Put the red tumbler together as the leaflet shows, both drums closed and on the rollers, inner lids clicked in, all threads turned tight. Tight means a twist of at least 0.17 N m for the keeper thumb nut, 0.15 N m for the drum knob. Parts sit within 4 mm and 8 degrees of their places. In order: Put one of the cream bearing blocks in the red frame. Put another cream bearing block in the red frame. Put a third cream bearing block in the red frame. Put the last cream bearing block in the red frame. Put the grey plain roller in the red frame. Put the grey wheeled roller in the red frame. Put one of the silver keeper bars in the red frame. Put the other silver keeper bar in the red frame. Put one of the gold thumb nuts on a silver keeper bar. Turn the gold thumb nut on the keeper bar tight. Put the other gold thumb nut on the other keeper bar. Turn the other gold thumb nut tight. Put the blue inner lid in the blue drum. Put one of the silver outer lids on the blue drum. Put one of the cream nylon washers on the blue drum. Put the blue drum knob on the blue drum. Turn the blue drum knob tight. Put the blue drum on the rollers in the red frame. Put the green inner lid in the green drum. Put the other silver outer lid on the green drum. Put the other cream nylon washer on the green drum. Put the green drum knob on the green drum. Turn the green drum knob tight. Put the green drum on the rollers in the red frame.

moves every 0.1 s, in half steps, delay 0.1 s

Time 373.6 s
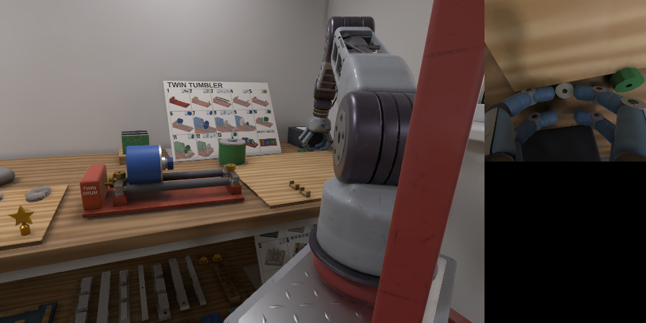C516 R580575539497599517401500483022t518480631i518517631m482518631r482482630e567481441

Rt500504500i500495500m500495500r500505500
Rt500499500i500499500m500495500r500505500
Rm500495500r500505500
Ri500500499m500495500r500505500
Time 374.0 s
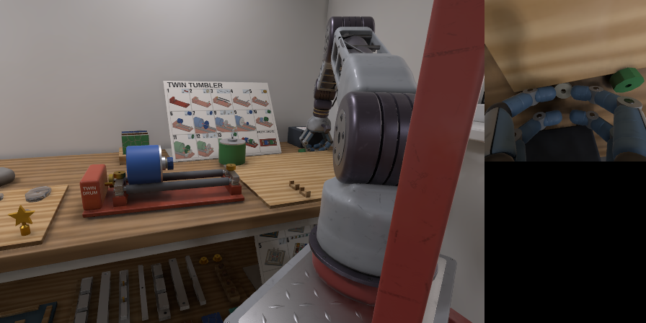C516 R580575539497599517401500483018t518481631i518515631m482512631r482488631e567481441

Rm500495500r500505500
Rm500495500r500505500
Rt500503500m500499500r500501500
Rt500505499i500496499m500498498r500502498
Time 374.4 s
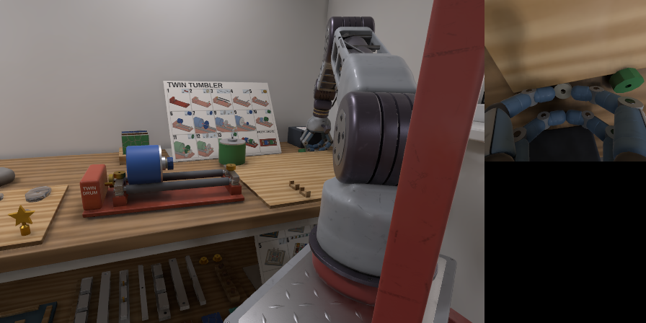C516 R580575539497599517401500483019t518481630i518515630m482507631r482493631e567481441

Rt500506499i500494498m500496497r500504497
hold
R500498500i500493498m500495498r500505498
R500494500r500504498
R500486500t500504498
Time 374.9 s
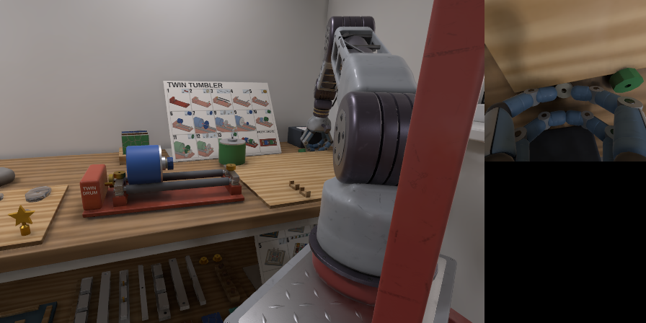C516 R580574538497599517401500483016t518483631i518515631m482506630r482494630e567480440

R499476499i500495498m500497499r500502499
R491462492t500503498m500498499
R480452478
R457444455
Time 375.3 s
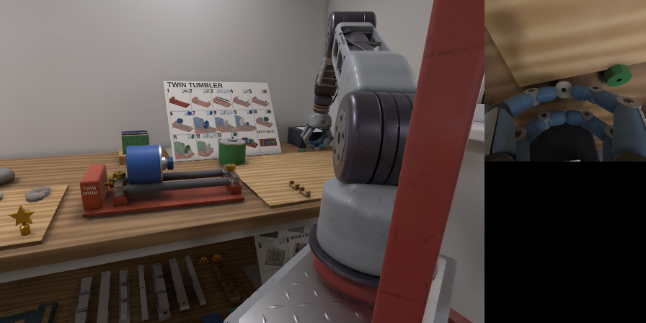C516 R579569538497598517401500483016t518483631i518515631m482506630r482494630e566477439

R437442436
R423444425
R414452422
R409458425
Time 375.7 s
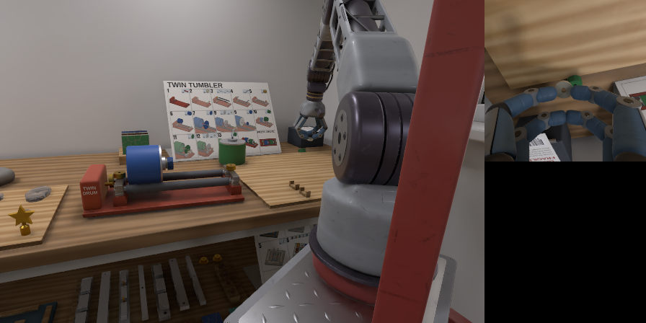C516 R567557525497598517401500483016t518483631i518515631m482507630r482494630e559458428

R403462428
R397466433
R393470441
R390474446500498500500
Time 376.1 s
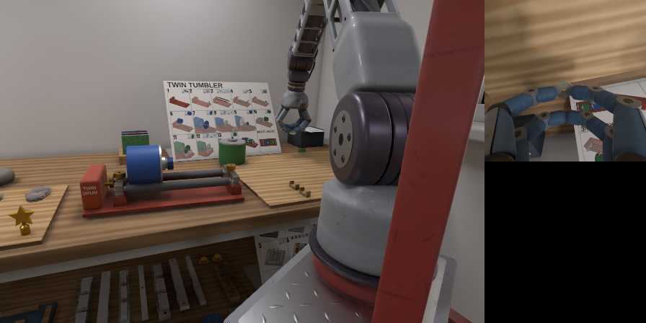C516 R546549509497598518401500483016t518483631i518515631m482507630r482494630e549443415

R385476452
R382480458
R379486463
R382494472
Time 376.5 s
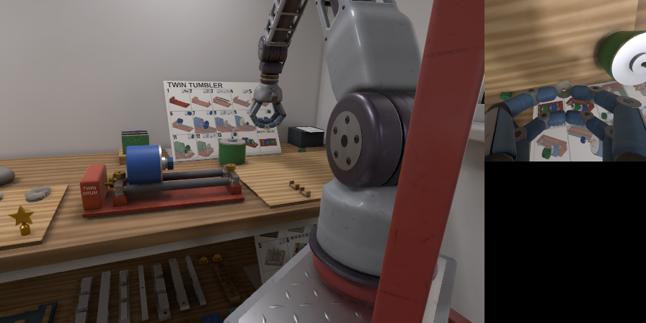C516 R521544499497598518402501483016t518483631i518515631m482507630r482494630e538437406

R389502479
R416512485499498501500
R446520492
R475516497
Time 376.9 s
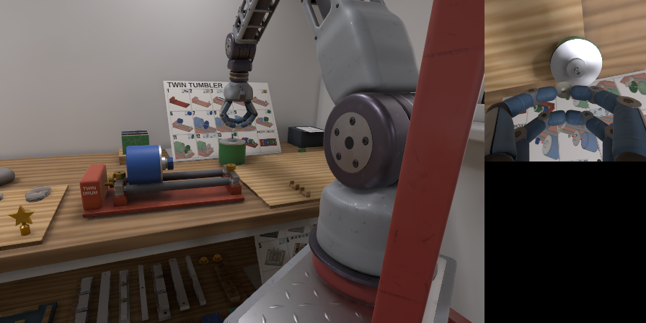C516 R498544494497598517402500482016t518483631i518515631m482507630r482494630e528438404

R492506500
hold
hold
R500500500490500499500
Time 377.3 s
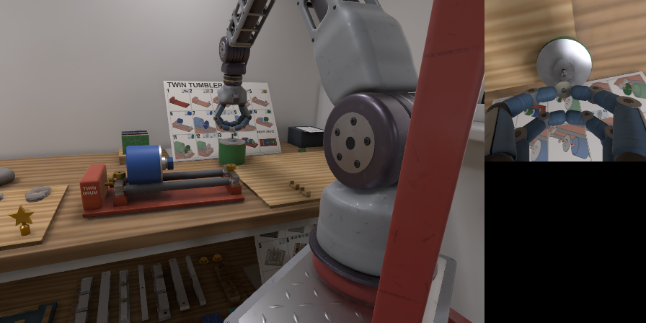C516 R494546493497598517402500482016t518483631i518515631m482507630r482494630e526439405

R500502503483500497500
R500504503480500497500
R500500503483500497500
R500500503490500499500
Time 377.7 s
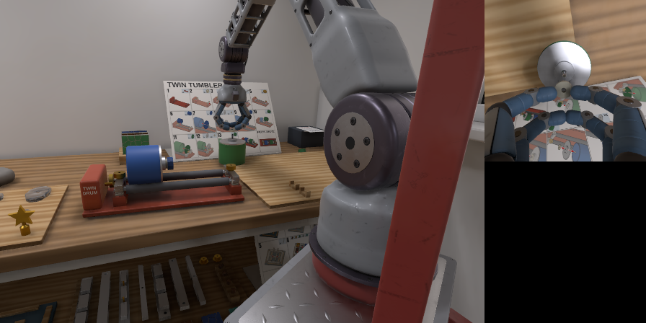C516 R494546493498600506402499482016t518483631i518515631m482507630r482494630e525442409

R500500500
hold
hold
R501500493
R501500484
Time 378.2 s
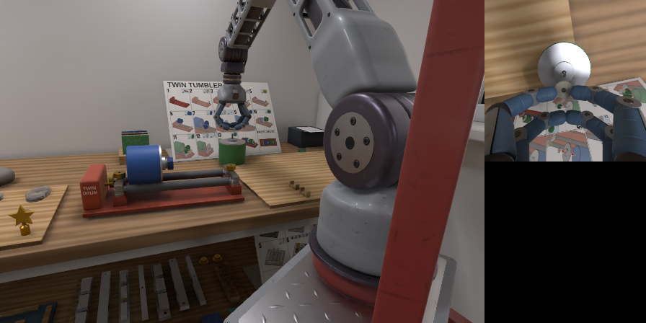C516 R494546493499600503402499482016t518483631i518515631m482507630r482494630e525444411

R503502480
R501502482
R500504489
R500508497
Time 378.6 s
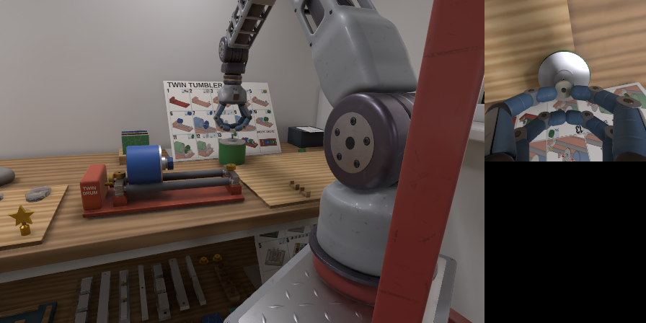C516 R495547490499600503402499482016t518483631i518515631m482507630r482494630e526442409

R500512500
R500512500
R500512500
R500512500
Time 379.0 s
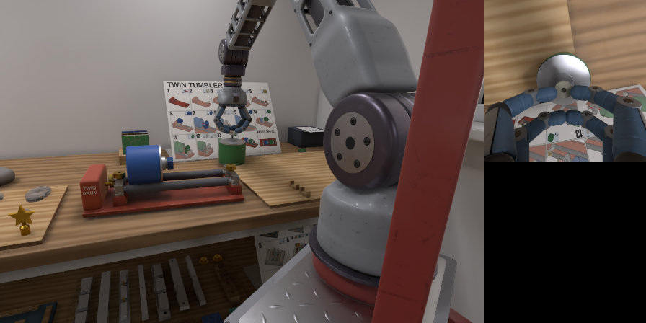C516 R495549489499600503402499482016t518483631i518515631m482507630r482494630e525442409

R500512500
R500512500
R500510500t500503499i500495497
R500506500
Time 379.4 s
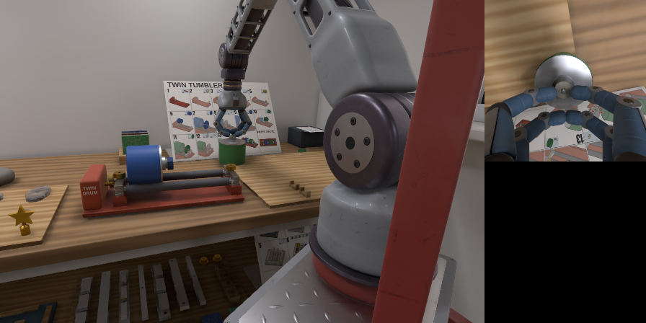C516 R495552489499600503402499482016t518483631i518515631m482507630r482494630e525443410

hold
hold
R500502500500502500500t500501499i500497498m500499499r500501499
Rt500500499i500500501m500499500r500501500
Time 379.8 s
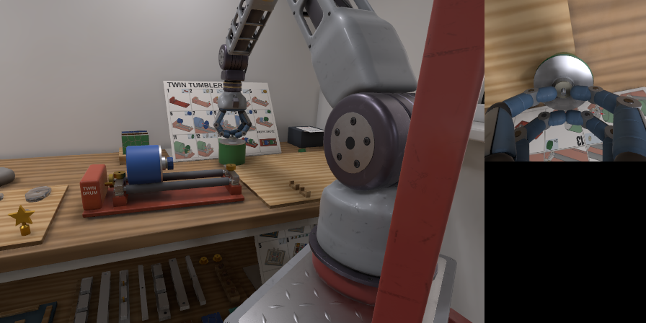C516 R495552489499600503402499482016t518482631i518514631m482507630r482494630e525443410

Rt500499500i500501500m500501500r500499500
R500500500
Rt500498501i500502500m500501500r500499500
Rt500498500i500502500m500502500r500498500
R500492500t500496500i500505500m500509500r500491500
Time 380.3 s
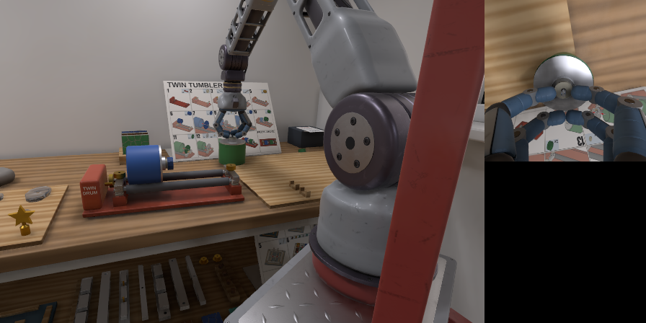C516 R495552489499600503402499483019t518481631i518516631m482508631r482492630e525443410

R500484500t500494499i500508499m500513500r500487500
R500476500t500492500i500510499m500515500r500485500
R500472500t500495500i500507500
R500480500t500499500i500503500
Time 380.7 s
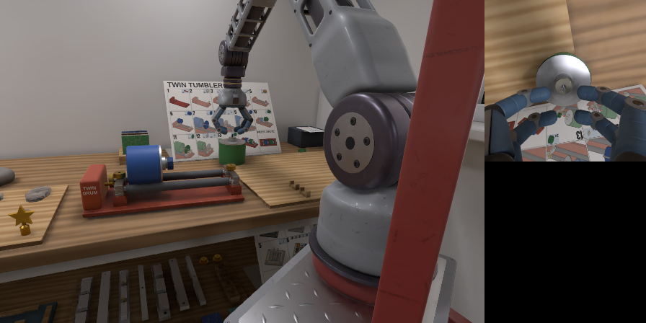C516 R495548489499600503402499483035t518474631i518524630m482521631r482479630e525442409

Rt500502500
Ri500499500
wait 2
Rt500495506i500505506m500506506r500494506
Rt500480514i500521514m500521514r500479514
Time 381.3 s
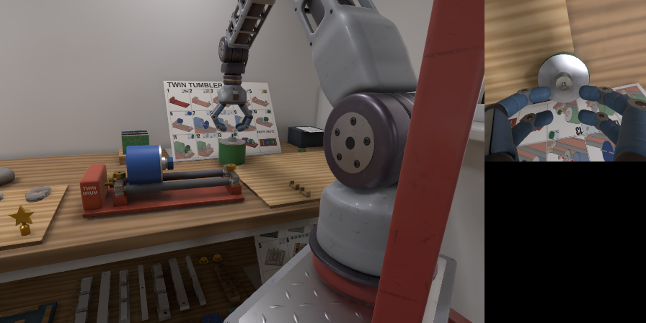C516 R495547489499600503402499483034t518475631i518525631m482525631r482475630e525442409

Rt500465516i500538516m500538516r500462516
Rt500463509i500541509m500541509r500459509
Rt501471502i500528502m500528502r500471502
Ri500513499
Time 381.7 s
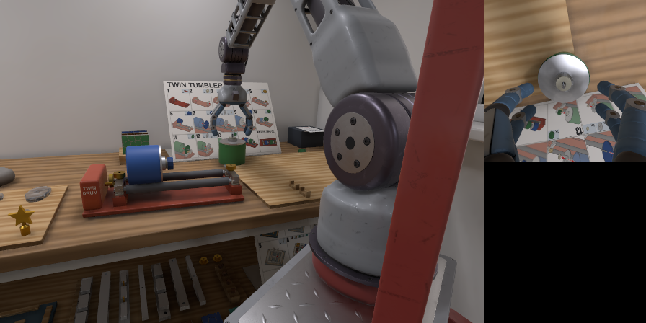C516 R495547489499600503402499483104t518441648i518561648m482561648r482439647e525442409

hold
hold
R509490506t500502499i500498500m500498500r500503500
R521480512t500506499i500494500m500494500r500506500
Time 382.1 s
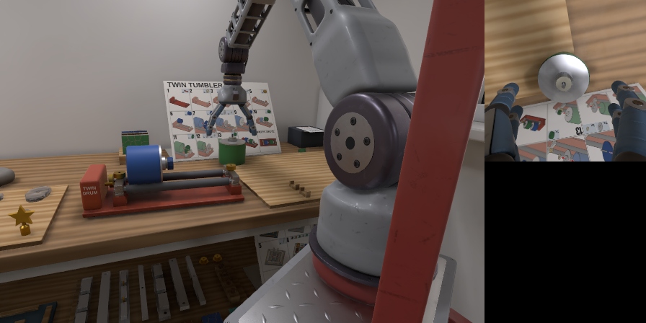C516 R495547489499600503402499483126t519426647i518574647m482574647r482426646e525442409

R538478524500498500500t500509500i500491500m500491500r500509500
R556484535t500510500i500490500m500490500r500510500
R570494543500496497500t500510500i500490500m500490500r500510500
R577498550t500507500i500490500m500490500r500510500
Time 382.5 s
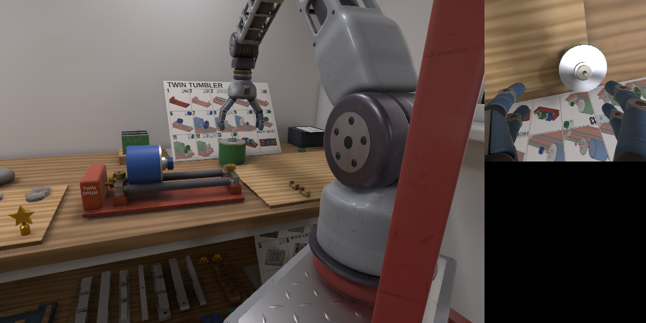C516 R505543495499600503402499481110t519437647i518563647m482563647r482437647e529442410

R580504550500496497500t500505500i500489500m500489500r500511500
R583506550t500505500i500489500m500489500r500511500
R581512551501496499500t500506500i500489500m500489500r500512500
R583514550501496499500t500507500i500489500m500489500r500511500
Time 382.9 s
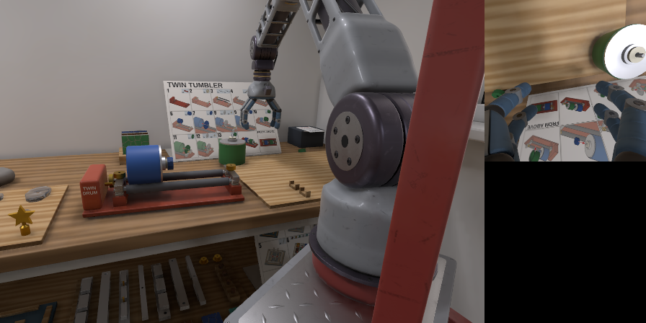C516 R522544506500600503402501479089t519445647i518550647m482550647r482450647e536446417

R580516550t500508500i500489500m500488500r500512500
R580518550500498497500t500508500i500488500m500488500r500512500
R578522549500496497500t500509500i500489500m500489500r500511500
R578526549501496499500t500509500i500495500m500495500r500505500
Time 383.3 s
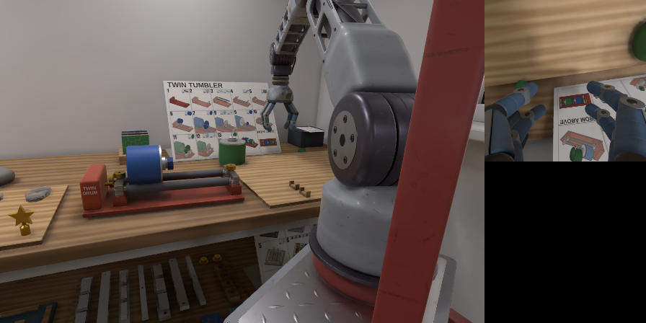C516 R540547517501600503403502476066t519455647i518537647m482536647r482464647e544454425

R577532547501496499500t500509500i500496500m500496500r500504500
R574536544500496497500t500509500
R564540540t500505500
R554544533501498499500t500501500i500498500m500498500
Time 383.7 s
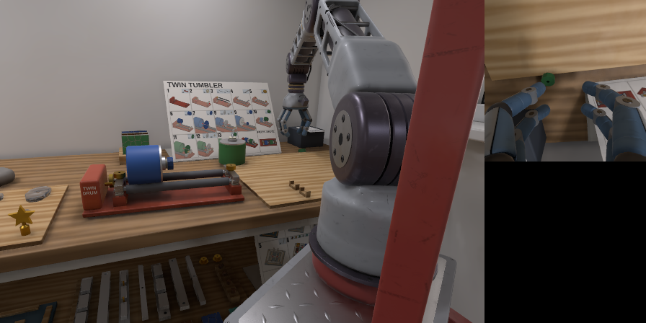C516 R556554527502600503404503473050t519466647i518532647m482531647r482469647e552465433

R536542524t500504499i500493499m500493499r500507499
R519536512t500502500i500499500m500500499r500500499
R507520504i500501500m500502500r500499500
R503508500
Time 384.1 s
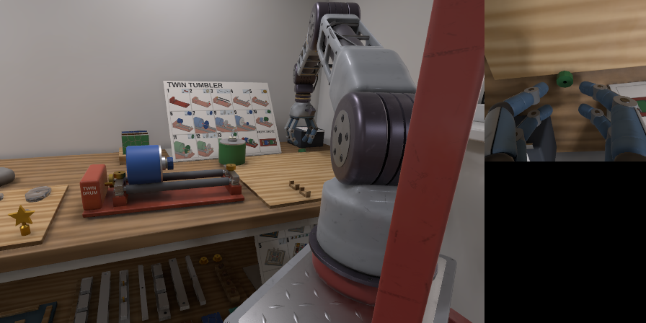C516 R563563531503600503404503473044t519469646i518528647m482528646r482472646e556474439

hold
hold
R497510500501498501500t500501500i500499500m500499500
R497522500t500504499i500494499m500494499r500506499
R500526500501498501500t500502500i500498500m500498500r500501500
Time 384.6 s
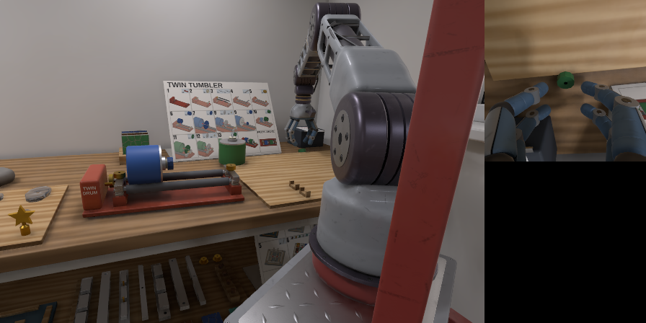C516 R563564531502600504404503472046t519469647i518530647m482531647r482470647e556474439

R501524499t500502500i500497500m500498500r500502500
R500520500t500505499i500493499m500493499r500507499
R500514500t500501500i500501500m500500501r500500501
R500506500m500501500r500499500
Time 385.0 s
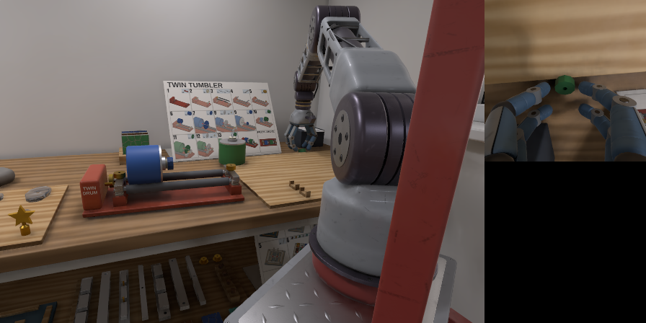C516 R563569531502600504404503471037t519473646i518526646m482527646r482473646e556476439

hold
Rr500498500
hold
Rt500501500i500498500m500498500r500501500
Rt500505500i500495500m500495500r500505500
hold
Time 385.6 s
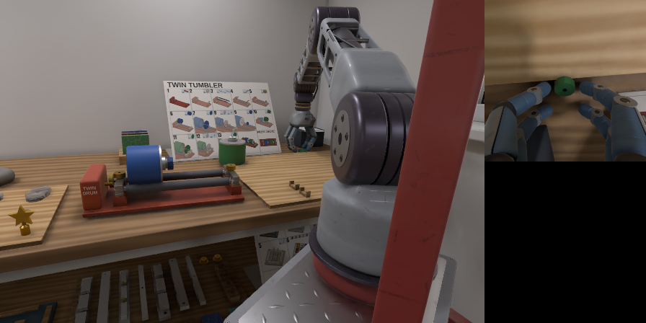C516 R563570531502600504404503471039t519473646i518528646m482527646r482472646e556476440

Rt500505500i500495500m500495500r500505500
Rt500504500i500495500m500496500r500505500
Ri500496499m500496499r500504499
Rt500505499i500493498m500493498r500507498
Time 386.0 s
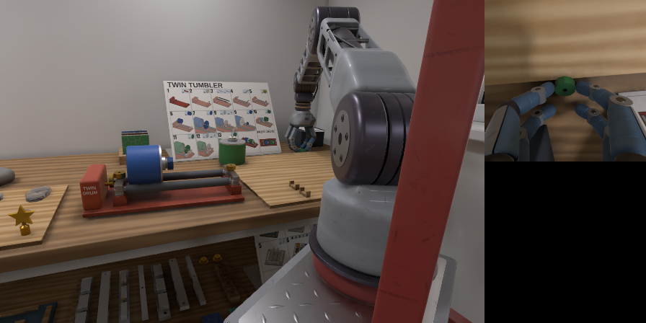C516 R563570531502600504404503471027t519479646i518522646m482522646r482478646e556476440

hold
Rt500505499m500495499r500505499
R500492500i500493499
R500484500m500498500
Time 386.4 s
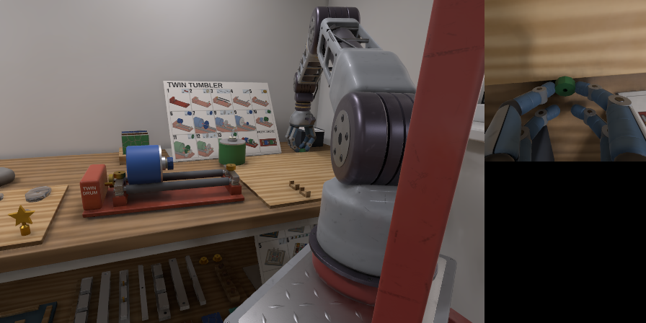C516 R563570531502600504404503471024t519480647i518520646m482515645r482485645e556476440

R500474500
R497468497i500495499m500501501r500499501
R484458490501494501500t500503499i500496499m500502501r500498501
R464450479503488506500i500497499m500503501r500497501
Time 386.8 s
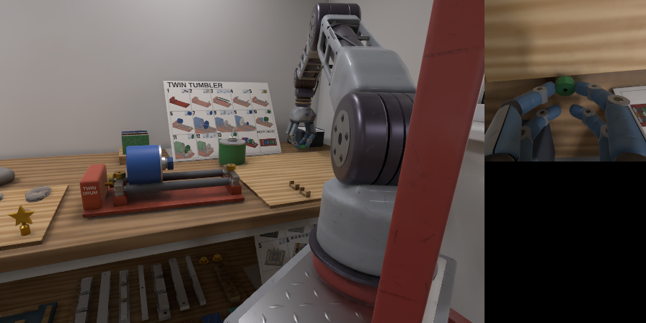C516 R563565531502600504404503471024t519480647i518520647m482514645r482486645e556474438

R437444464504482510500t500502499
R419442452506476511500i500497499m500503500
R406444445507472513500i500497499r500498500
R402450440509470514500i500498499
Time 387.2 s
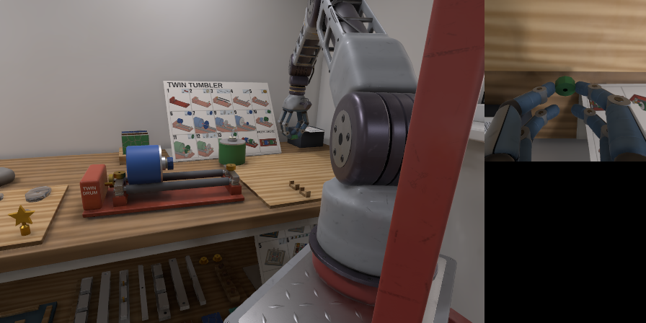C516 R550553524495600508409499459025t519480647i518521647m482517646r482483646e552460430

R399454440510470515500t500504499i500494499m500498500r500502500
R400458439511470514500t500505499i500493498m500496499r500504499
R399464438513468513500i500492498
R396468438513468513500i500493498
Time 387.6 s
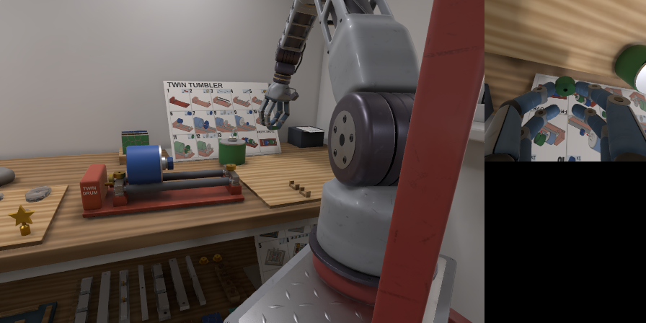C516 R528543511483598513421494439024t519480647i518521647m482516645r482484645e545444416

R395472439514470514500t500504499i500494498m500500501r500500501
R395478439514470514500t500503499i500495499m500501501r500498501
R400490439514470511500i500496499m500502501
R409504445516474510500t500502499i500497499r500498500
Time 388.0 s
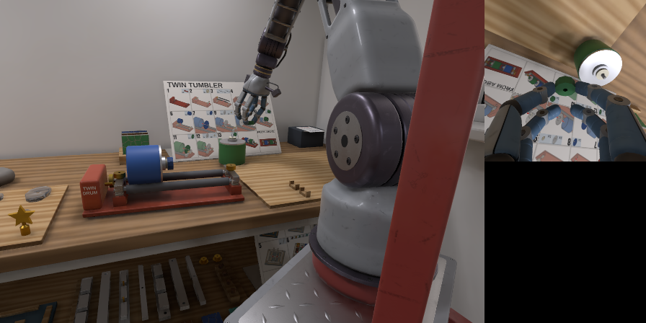C516 R505537498470594519437496422024t519480647i518520647m482515645r482485646e539435404

R433520460511482508500m500502500r500498500
R462532476506488506500
R483524489503494503500i500497499
hold
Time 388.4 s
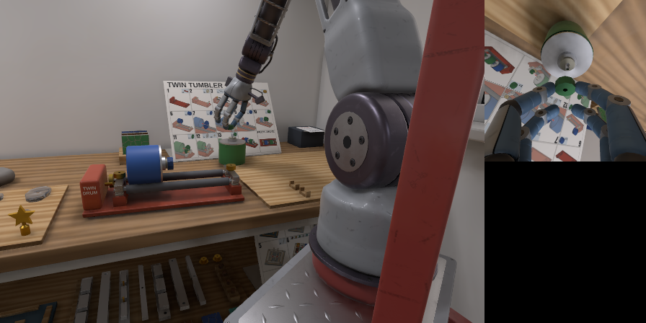C516 R490540489463590521450500413025t519480647i518521647m482517646r482483646e535433399

R500500500t500504499i500495499m500499500r500502500
Ri500493498m500497499r500503499
Rt500505499r500503499
R504500499t500504499i500494498m500499500r500501500
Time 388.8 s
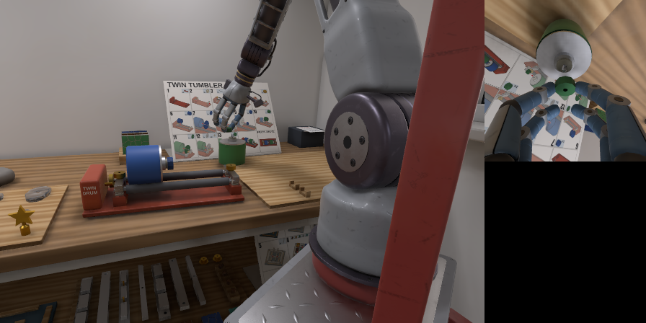C516 R489541489462590522451500413024t519480647i518521647m482516646r482484646e534433399

R510500496t500503499i500495498r500499500
R514500494499500501500i500496499m500502501r500498501
R515502493t500502499i500497499
R515504493
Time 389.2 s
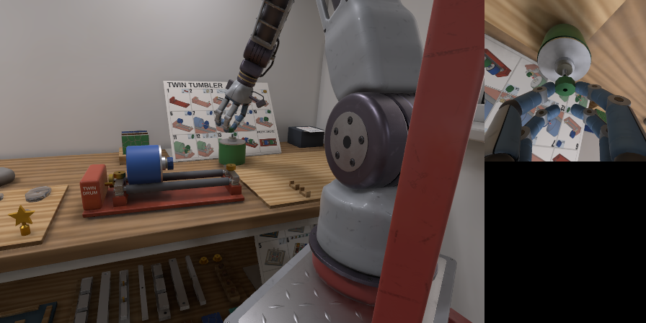C516 R491542488461590521451499413025t519480647i518521647m482516646r482484646e535432399

R511504494499500499500m500502500r500499500
R506508497r500499500
R503512500
R500514500t500503500i500495499m500498500r500501500
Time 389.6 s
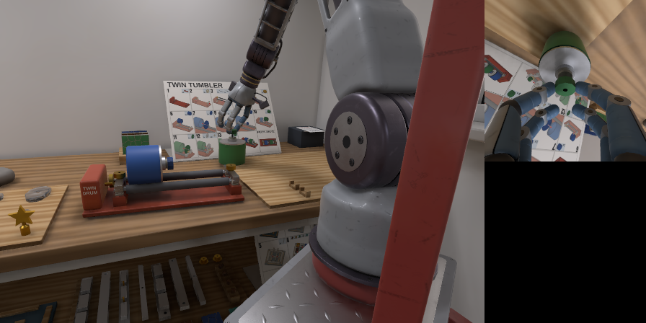C516 R493543487462590521451499413025t519480647i518521647m482518646r482483646e536432398

R500512500t500505499i500493498m500496499r500504499
R500508500i500492498m500495499
Ri500493498m500498499r500502499
Rt500503499i500494499r500499500
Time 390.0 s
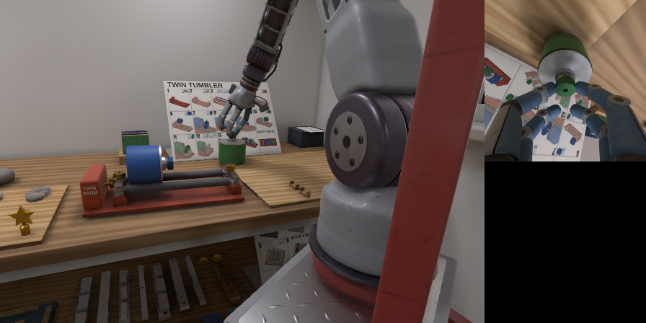C516 R493545487462590521451499413024t519481647i518521647m482514645r482485645e536433399

Ri500495499m500502501
Rt500504499i500493498m500501500r500499500
R500502500500504500500t500507497i500488496m500495498r500505498
R500502500500508500500t500510496i500484494m500490496r500510496
R500504500500516500500t500511496i500483494
R501504501500528500500t500512496i500481494m500492497r500508497
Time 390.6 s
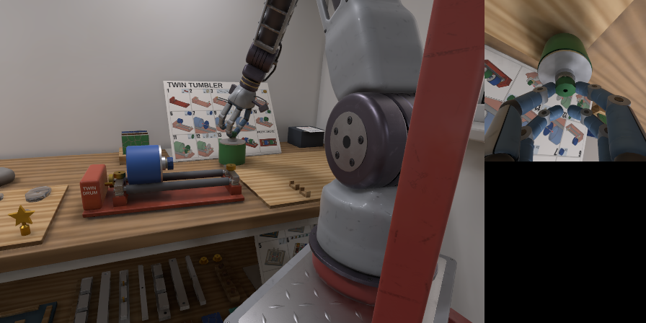C516 R493545487463590522447499415023t518481646i518520646m482508643r482491643e536433399

R503506503500544500500i500483494m500496499r500504499
R503508503500556500500t500510497i500484495m500498500r500502500
R504508501500560500500t500508498i500487496m500501501r500499501
R504508501500556500500t500506498i500489497m500503501r500497501
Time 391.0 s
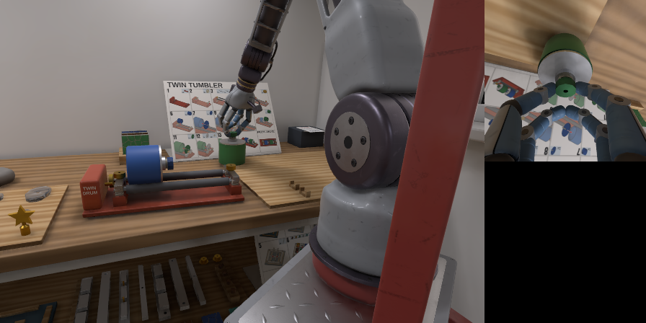C516 R494545487472590533422499438023t518482646i518520646m482507643r482493643e534431396

R503508500500552500500t501505499i500491498m500505502r500495502
R503508500500550500500t501504499i500493499m500506502r500494502
R503508500501550499500t501503499i500494499m500505502r500495502
R503508500501550499500t500503499m500504501r500496501
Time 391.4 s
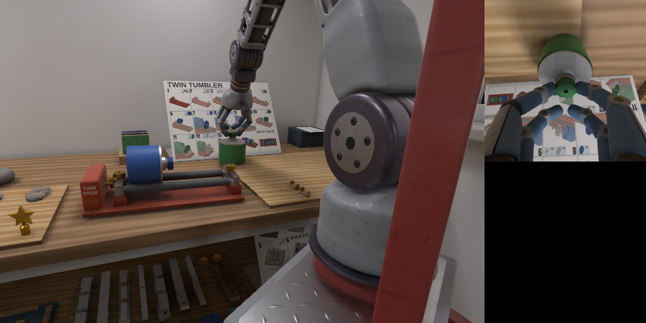C516 R495545488487590541404499472024t518481647i518521647m482512645r482488645e531430393

R504506501500552500500m500502500r500499500
R504504501500556500500t500506498i499491497m500498499r500502499
R506504500501558499500t500508497i499487496m500494498r500506498
R506504500501570499500t500510497i499484495m500491497r500509497
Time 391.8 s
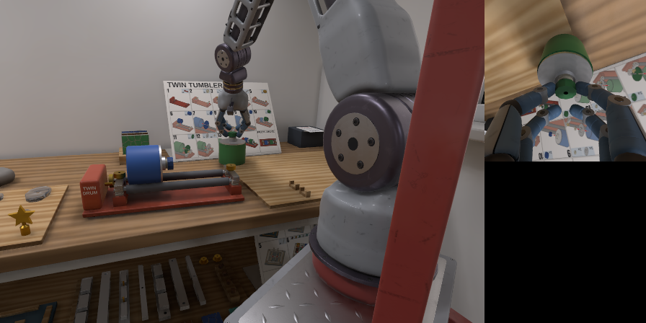C516 R497546488504590543401499511024t518481646i518520646m482513645r482487645e527431393

R507504498500588500500i499483495m500492497
R506502497500600500500i499485496m500496499r500504499
R504502496500608497500t500508497i499488496m500501500r500499500
R504502493500612497500t500506498i499491497m500504501r500496501
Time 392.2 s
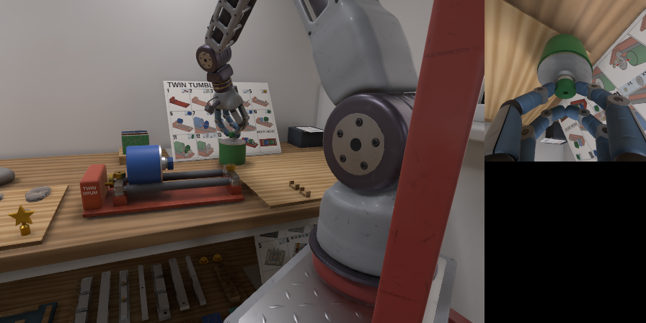C516 R498546487529590532428499570023t518481647i518520647m482507643r482493643e520436398

R504504493501614499500t500505499i499493498m500506502r500494502
R501504493501614499500t501504499i499494499m500506502r500494502
R498502493499612499500i499494499
R498502493499612499500i499494498
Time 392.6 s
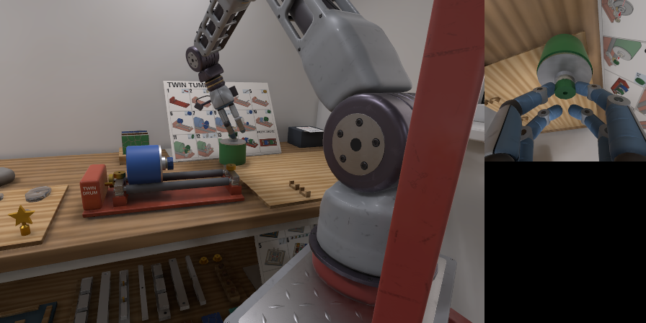C516 R499546484543590500504499600024t518480647i518520647m482513645r482487645e514446409

R496504493499614499500t500506498i499492498m500499500r500501500
R494504494500614500500t500507498i499490497m500497499r500503499
R493502496500612500500t500508497i499488496m500495498r500505498
R493502496499612499500i499488496
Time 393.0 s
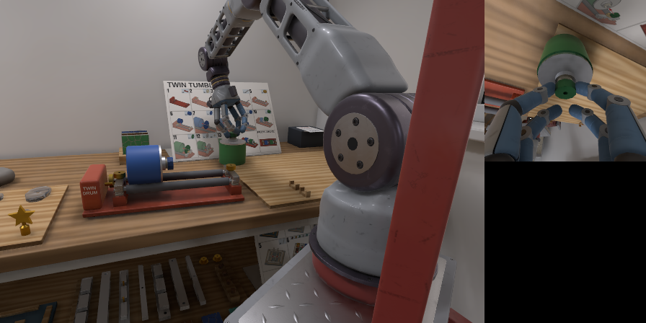C516 R498546482528590468576499564024t518481647i518520647m482512644r482488644e515457420

R491502497499614499500t500507498i499489497m500499500r500501500
R492502500500614500500i499490497
R493502502500612500500t500506498i499490497
R493502504500612500500i499491497m500502500r500498500
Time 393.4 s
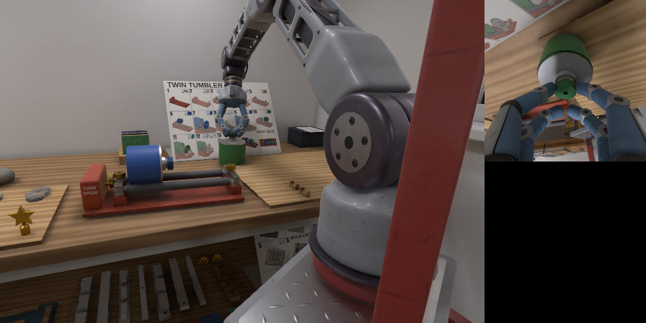C516 R495546481495590457599499486023t518481647i518520646m482510644r482490644e524457424

R493502504500612500500t500505499i499493498m500503501r500497501
R494502506500612500500t500504499i499493498m500503501r500497501
R496500507500612500500t500505498i499490497m500500501r500500501
R497498506500600500500t501506498i498490497m500498499r500502499
